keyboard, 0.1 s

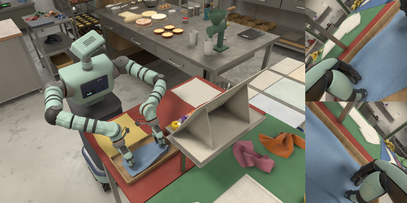R -187 970 718, 0 100 0, 58 0 -81, 20, tips 13 23 105, 18 56 105, 4 55 105. L -34 970 839, 0 100 -1, -60 0 80, 20, tips 12 -24 104, 18 -56 105, 4 -56 105. Base. Camera 1828, -4 62 78, 100 7 0

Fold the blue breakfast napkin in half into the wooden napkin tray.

L> a2 w2 middle -1 0 0
